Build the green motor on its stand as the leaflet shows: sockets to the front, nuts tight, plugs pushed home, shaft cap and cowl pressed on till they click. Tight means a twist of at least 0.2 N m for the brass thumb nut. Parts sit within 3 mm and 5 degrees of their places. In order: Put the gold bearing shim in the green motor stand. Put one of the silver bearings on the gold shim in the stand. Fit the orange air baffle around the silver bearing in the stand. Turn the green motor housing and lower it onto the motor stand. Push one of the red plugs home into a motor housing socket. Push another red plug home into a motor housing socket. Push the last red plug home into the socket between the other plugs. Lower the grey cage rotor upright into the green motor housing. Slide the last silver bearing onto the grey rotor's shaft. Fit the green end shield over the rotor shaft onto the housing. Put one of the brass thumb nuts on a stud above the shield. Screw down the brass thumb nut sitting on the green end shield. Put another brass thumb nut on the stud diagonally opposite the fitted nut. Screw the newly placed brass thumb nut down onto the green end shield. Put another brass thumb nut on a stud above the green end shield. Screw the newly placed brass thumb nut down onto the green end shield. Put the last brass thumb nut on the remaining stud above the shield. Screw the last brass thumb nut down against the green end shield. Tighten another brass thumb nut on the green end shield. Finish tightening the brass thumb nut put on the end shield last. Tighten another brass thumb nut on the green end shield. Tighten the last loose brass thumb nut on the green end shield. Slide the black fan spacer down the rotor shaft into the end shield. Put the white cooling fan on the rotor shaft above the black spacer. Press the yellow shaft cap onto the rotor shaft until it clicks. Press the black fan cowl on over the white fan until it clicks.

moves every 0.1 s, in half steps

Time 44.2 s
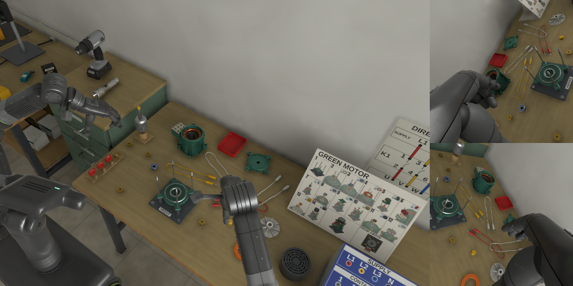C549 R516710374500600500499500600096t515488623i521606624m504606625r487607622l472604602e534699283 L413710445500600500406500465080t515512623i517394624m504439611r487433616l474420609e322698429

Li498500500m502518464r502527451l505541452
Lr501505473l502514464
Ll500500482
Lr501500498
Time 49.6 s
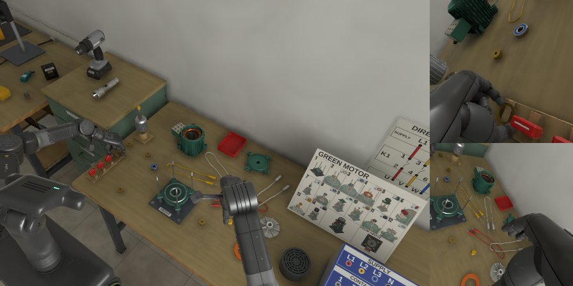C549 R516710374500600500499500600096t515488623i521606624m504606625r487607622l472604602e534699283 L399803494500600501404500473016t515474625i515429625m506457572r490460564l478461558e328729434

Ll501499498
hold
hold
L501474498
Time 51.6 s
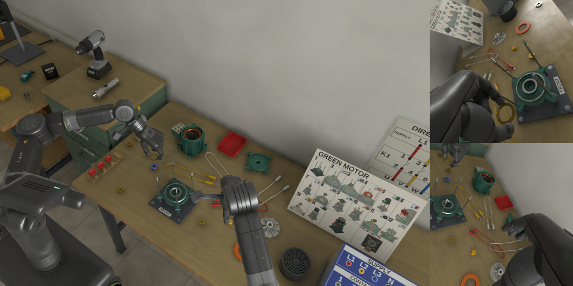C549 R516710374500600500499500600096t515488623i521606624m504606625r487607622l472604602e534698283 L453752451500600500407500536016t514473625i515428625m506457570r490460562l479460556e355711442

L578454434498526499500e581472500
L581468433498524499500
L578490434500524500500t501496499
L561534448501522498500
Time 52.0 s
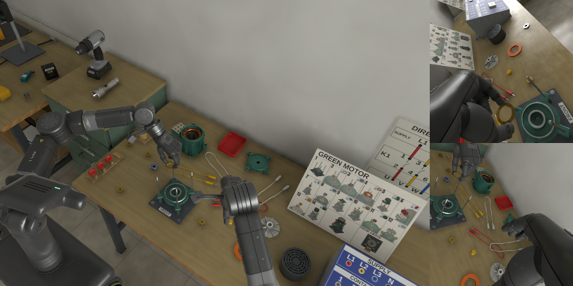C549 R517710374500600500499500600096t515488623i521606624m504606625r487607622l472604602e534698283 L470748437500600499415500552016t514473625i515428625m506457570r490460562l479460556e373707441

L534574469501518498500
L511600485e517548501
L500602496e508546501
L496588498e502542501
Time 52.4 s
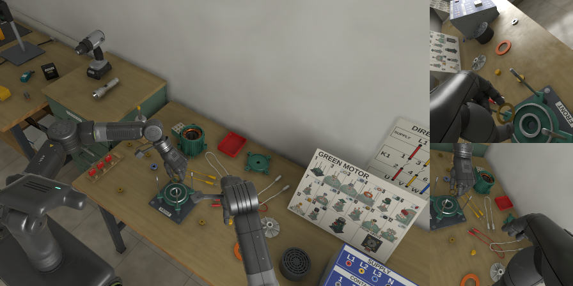C549 R516710374500600500499500600096t515488623i521606624m504606625r487607622l472604602e534698283 L473768435500600499418500557016t515473625i515428625m506457570r490460562l479460556e379716441

L496568498e504534500
L498536499500502500500
hold
hold
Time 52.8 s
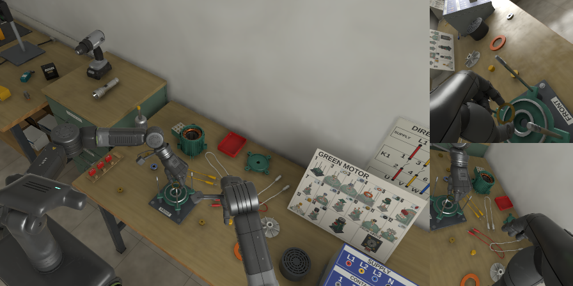C549 R516710374500600500499500600096t515488623i521606624m504606625r487607622l472604602e534698283 L473775434500600499418500558016t515473625i515428625m506457570r490460562l479460556e379721441

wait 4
L497496501
hold
hold
L496498500
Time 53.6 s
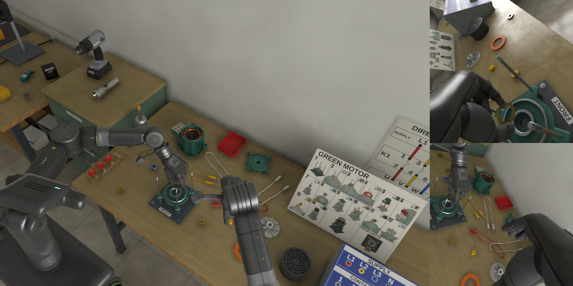C549 R516710374500600500499500600096t515488623i521606624m504606625r487607622l472604602e534698283 L473775435500600499418500558016t515473625i515428625m506457570r490460562l479460556e379721441

hold
L496508500
L495524502501500498500
L492538503t502496499
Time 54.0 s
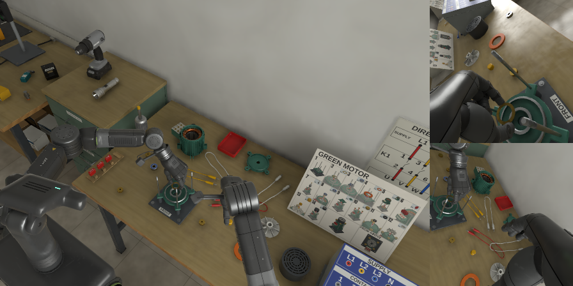C549 R516710374500600500499500600096t515488623i521606624m504606625r487607622l472604602e534698283 L473778435500600500418500558016t515473625i515428625m506457570r490460562l479460556e379722441

L493542501
L495540502
L497536501
L498524499
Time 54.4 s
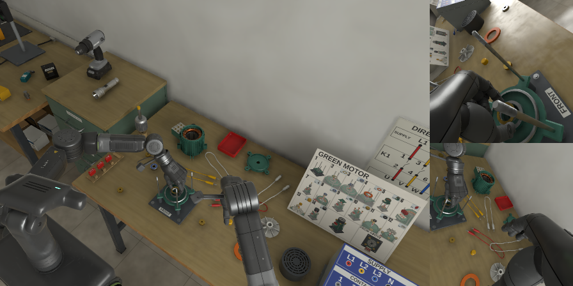C549 R516710374500600500499500600096t515488623i521606624m504606625r487607622l472604602e534698283 L472787436500600500418500558016t516473624i515428625m506457570r490460562l479460556e378727441

hold
L498502499
Lt499496499
hold
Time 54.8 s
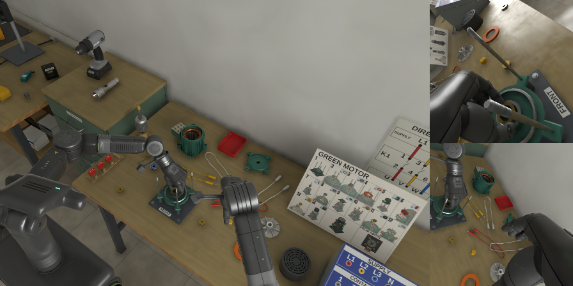C549 R516710374500600500499500600096t515488623i521606624m504606625r487607622l472604602e534698283 L472788435500600500418500558016t516473624i515428625m506457570r490460562l479460556e379728440

hold
Lt500497500i500503500
Lt500499500i500501500
Lt500501500i500499500
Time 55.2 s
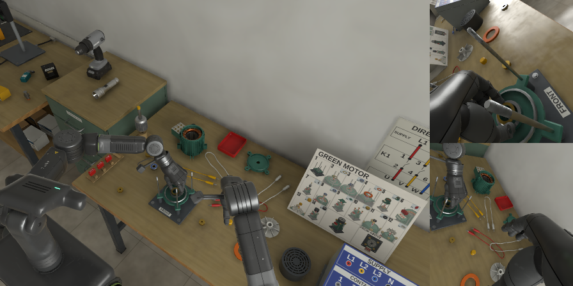C549 R516710374500600500499500600096t515488623i521606624m504606625r487607622l472604602e534698283 L472787435500600500418500558016t516473625i515428625m506457570r490460562l479460556e379728441

Lt500502500i500499500
Lt500502500i500498500
Lt500503500i500497500
L497498501500500500500
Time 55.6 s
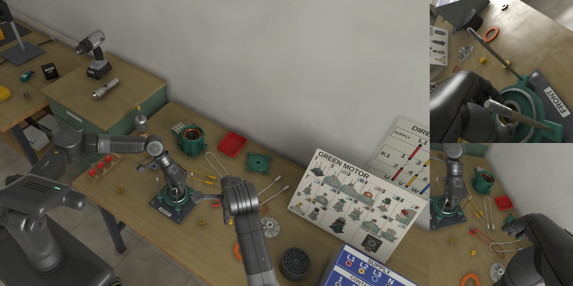C549 R516710374500600500499500600096t515488623i521606624m504606625r487607622l472604602e534698283 L472788435500600500418500558020t516476624i515425625m506457570r490460562l479460556e379728441

Lt501503500i500497500
Li500499500
Lt501500500
Lt499502500i500501500m500500501r500500501l500500501
Lt499503500i500502500m500500503r500500502l500500502
hold
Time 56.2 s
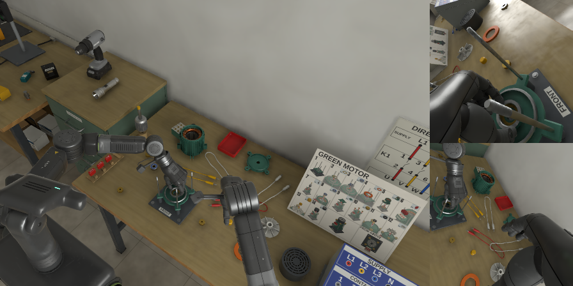C549 R516710374500600500499500600096t515488623i521606624m504606625r487607622l472604602e534698283 L472788436500600500418500558024t516480624i515425625m506457572r490460563l479460558e379728441

Lm500500503r500500502l500500502
L496498498r500500502
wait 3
Rr500499500
Ri501500500m501500500r500480501l501492504
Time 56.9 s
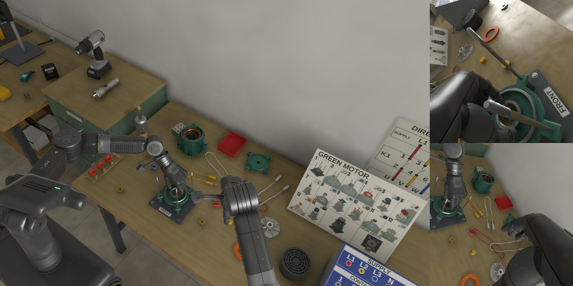C549 R516710374500600500499500600096t515488623i521606624m504606625r487606622l472604602e534698283 L472788435500600500418500558024t516480624i515425625m506457574r490460565l479460559e378728441

Ri502500500m502500500r501448487l503463506
Ri502500500r502437457l507439486
Rr502458447l506446460
Rr502486461l505473456
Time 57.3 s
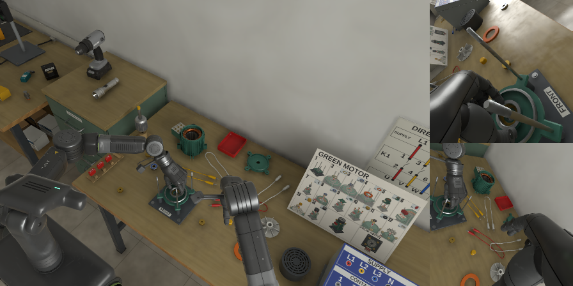C549 R516710374500600500499500600096t515488623i523606624m506606625r489540576l479539579e534698283 L472788435500600500418500558024t516480624i515425625m506457574r490460565l479460559e378728441

Rr501499487l501496474
Rr500500498l500500491
R499502497500498500500t500502501i501494501m500497500r500500497l500501494 L498494499
R507522490500490500500t500508501i501489501m500492500 L498472499e499480502
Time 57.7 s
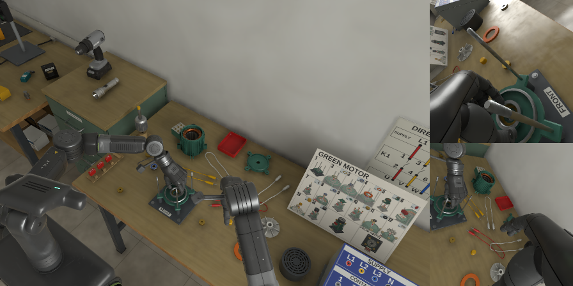C549 R517711374500600500498500600096t515489623i524602625m506605625r490540568l479539561e534699283 L472787435500600500418500558024t516480624i515425625m506457574r490460565l479460559e378728441

R515548481500480500500t500511501i500486501m500488500 L498444499
R525572470500472500500t500512501i500488500m500488500 L498416499l500501500
R531588461500466500500t500512500i500489500m500488500 L498400499
R532594459500462500500t500512500i500489500m500488500 L497392501e499446502
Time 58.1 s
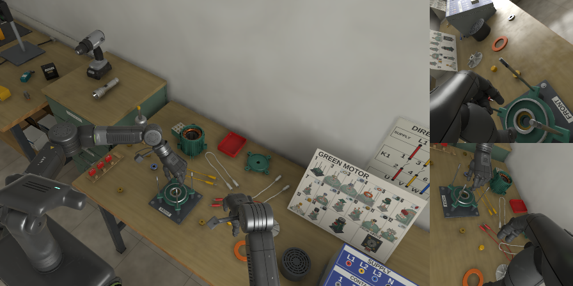C549 R523727367500600500477500597068t515504625i524586626m506589625r490540566l479539559e533707275 L472769435500600500418500558024t516480624i515425625m506457574r490460566l478461559e378720441

R533594460501462498500t500512500i500495500m500488500 L496392500500498500500e496446500
R533594460501462498500t500505500i500495500m500495500 L487398501500490500500e487446501
R533596460500462500500t500504500i500496500m500495500 L477404503500482500500e471448500
R533596460500462500500t500503500 L455420508500474500500e445454501
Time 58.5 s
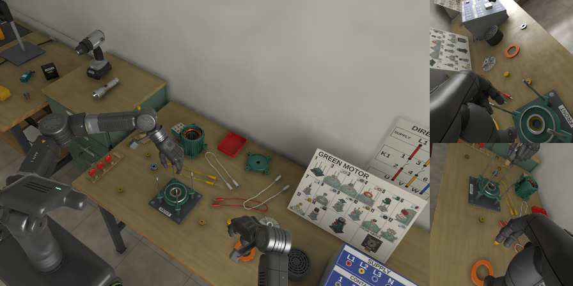C549 R530747359500600500451500587052t515513624i524579626m506580625r490540566l479539559e531714266 L469749436500600501413500550024t516480624i515425625m506457574r490460566l478461559e374709441

R533596460500462500500t500504500 L435434512500468500500e423460500
R533594462500460500500t500510499i500494499m500495499r500500499 L422446513498464499500e411466497
R533596460500460500500t500501500i500500499m501499500 L417450513498462499500
R535596461501462498500i500501500 L415456512499462502500
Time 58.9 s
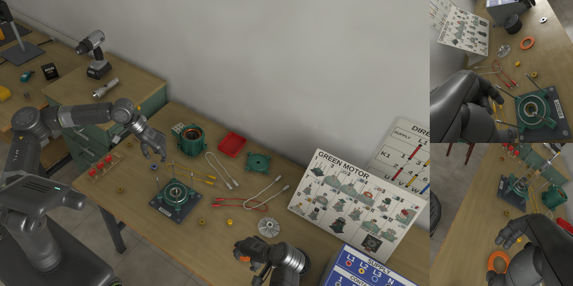C549 R538768351499600500429499570043t515518624i524576625m506577625r490540566l479539559e531718265 L453738438501600500403501526024t516480624i515425625m506457574r490460566l478461559e356702441

R535594461501462498500 L415458512499464502500
R535594461500462500500m500501500 L415460514500464500500
R532590464500464500500r500500501 L415462514500464500500
R527576470501468498500 L414462516500462500500e419490470
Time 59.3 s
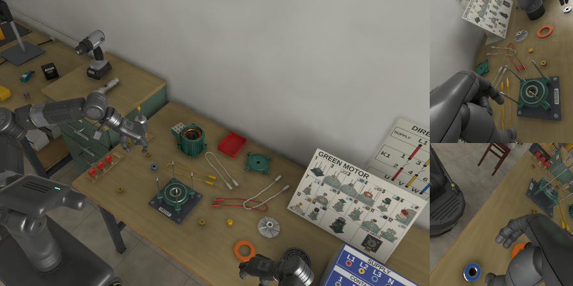C549 R545788343499600500413499550047t515516624i524578625m507578625r490540566l479539559e532721269 L436730441501600500400501499024t516481624i515425625m506457574r490460566l478461559e338699436

R520556476501476498500e509508524 L412460515499462502500e426490469
R508528486500486500500 L413460513499464502500e433496468
L417462513500466500500
L429470512500470500500
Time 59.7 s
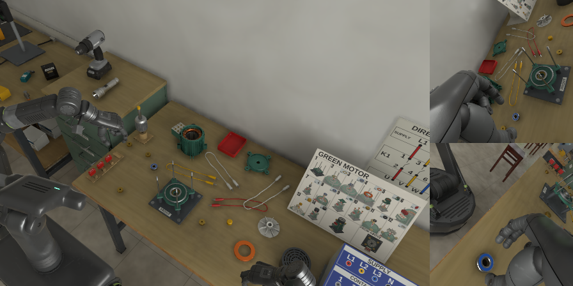C549 R547793341498600500409498542047t515516624i524578625m507578625r490540566l479539559e533723273 L419722444501600500404501473024t516481624i515425625m506457574r490460566l478461559e323699429

L443474509499476502500
R500498500 L467484505499486502500
hold
hold
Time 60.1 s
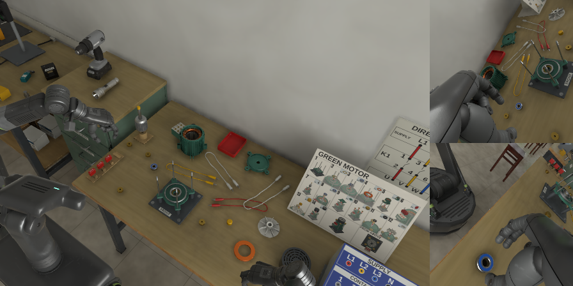C549 R547793341499600500409499542047t515516624i524578625m507578625r490540566l479539559e533723272 L413720445500600500406501465024t516481624i515425625m506457574r490460566l478461559e318700426

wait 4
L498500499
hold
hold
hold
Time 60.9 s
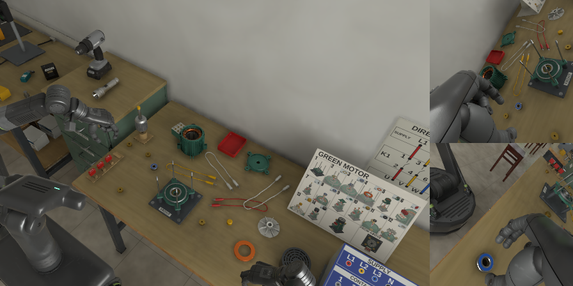C549 R547793341499600500409499542047t515516624i524578625m507578625r490540566l479539559e533723272 L413720445500600500406500465024t516481624i515425625m506457574r490460566l478461559e318700427

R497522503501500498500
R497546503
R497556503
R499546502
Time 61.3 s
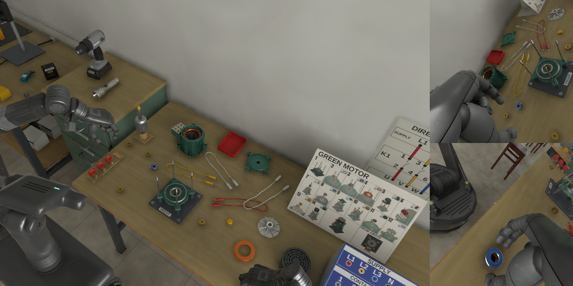C549 R547802341499600501409499542047t515516624i524578625m507578625r490540566l479539559e534725274 L413720445500600500406500465024t516481624i515425625m506457574r490460566l478461559e318700427

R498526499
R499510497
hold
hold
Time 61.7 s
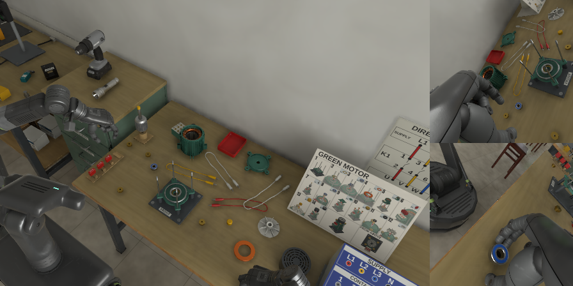C549 R547804341500600501409500542048t515515624i524578625m507578625r490540566l479539559e534726275 L413720445500600500406500465024t516481624i515425625m506457574r490460566l478461559e318700427

R501484498t500501500m500499500
R501464498
R500448500 L500498500
R498448499
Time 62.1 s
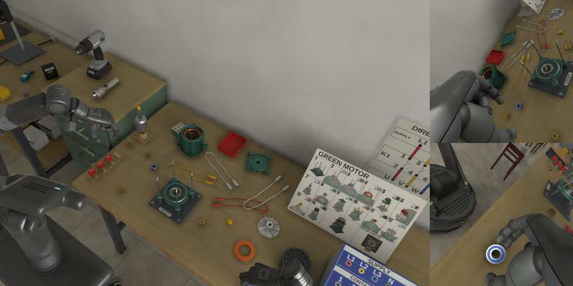C549 R547797341500600501409499542047t515516624i524578625m506578625r490540566l479539559e533724273 L413720445500600500406500465024t516481624i515425625m506457574r490460566l478461559e318700427

R499466497
hold
hold
R499498502
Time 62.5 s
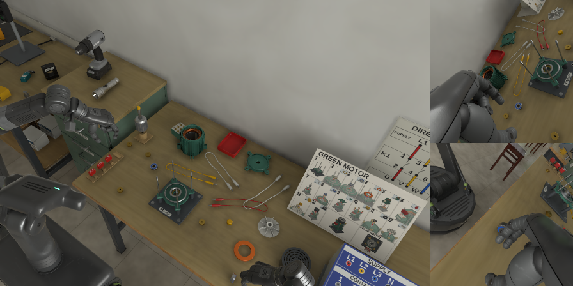C549 R547794341499600501409499542046t515516624i524578625m506578625r490540566l479539559e533723272 L413720445500600500406500465024t516481624i515425625m506457574r490460566l478461559e318700427

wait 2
R497498501
hold
R497498501
hold
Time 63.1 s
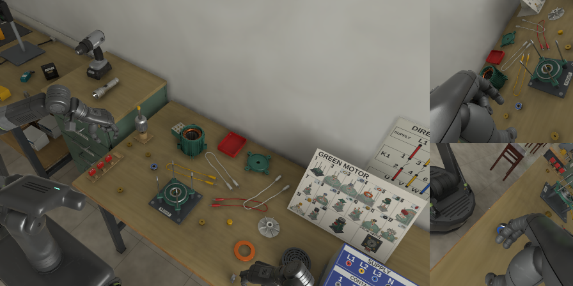C549 R547794341499600501409499542046t515516624i524578625m506578625r490540566l479539559e533723272 L413720445500600500406500465024t516481624i515425625m506457574r490460566l478461559e318700427

hold
hold
R487506505500512500500
R475514511498524499500
R470520513498528499500
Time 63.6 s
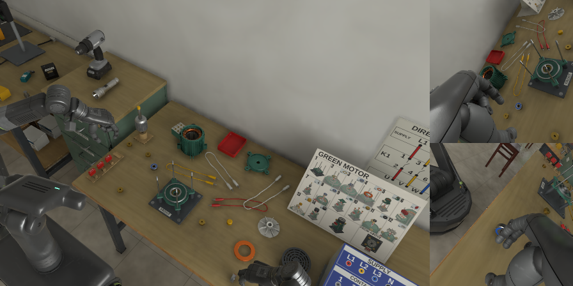C549 R544796342499600500413500549046t515516624i524578625m506578625r490540566l479539559e533723271 L413720445500600500406500465024t516481624i515425625m506457574r490460566l478461559e318700427

R473520512500524500500
R478516510500516500500
R483510508500510500500
R488502508
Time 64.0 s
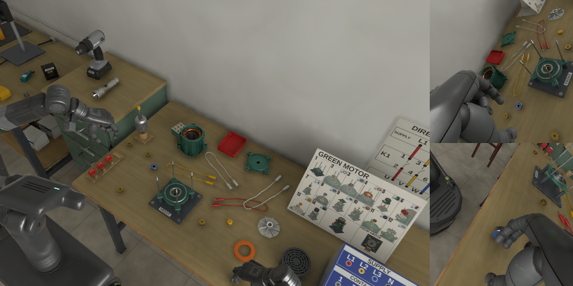C549 R540799345500600499420500560046t515516624i524578625m506577625r490540566l479539559e532724269 L413720445500600500406500465024t516481624i515425625m506457574r490460566l478461559e318700427

R488500508
R490498508
R490498508
R490498507
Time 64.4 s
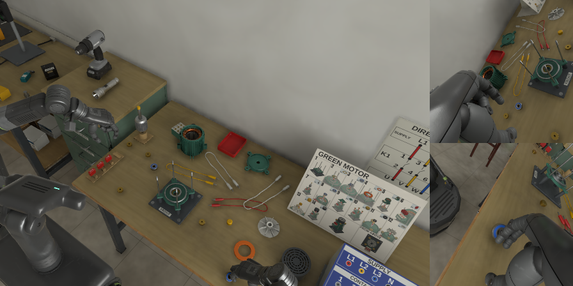C549 R538800346500600500420500560046t515516624i524578625m506577625r490540566l479539559e532724269 L413720445500600500406500465024t516481624i515425625m506457574r490460566l478461559e318700427

R489498506
R488498508
R490496508
R490492507
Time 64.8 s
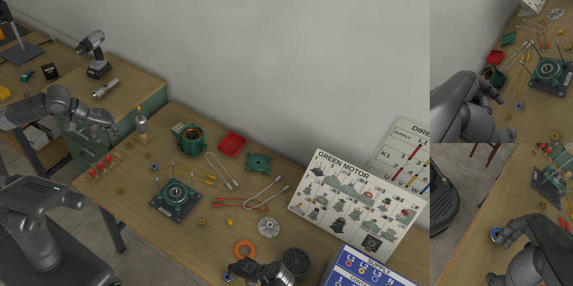C549 R536799348499600500420500560046t515516624i524578625m506577625r490540566l479539559e532724269 L413720445500600500406500465024t516481624i515425625m506457574r490460566l478461559e318700427

R490486507
R485478509501496498500e503486503
R478472514501492498500e502490505
R470474522500488500500e505496513
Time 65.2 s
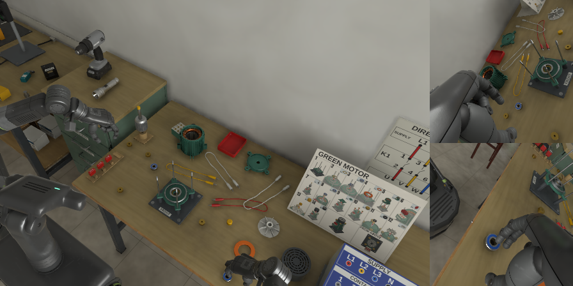C549 R533795350501600500419500558046t515516624i524578625m506577625r490540566l479539559e532722270 L413720445500600500406500465024t516481624i515425625m506457574r490460566l478461559e318700427

R465484524499486502500
R468490523500488500500
R475494517500490500500
R485498509
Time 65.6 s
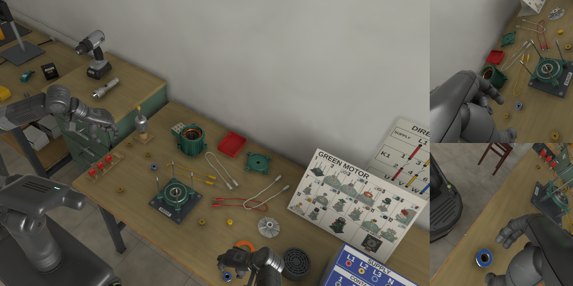C549 R526793354500600500414500551046t515516624i524578625m506577625r490540566l479539559e534723274 L413720445500600500406500465024t516481624i515425625m506457574r490460566l478461559e318700427

hold
hold
R500498500
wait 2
R495522496502500501500
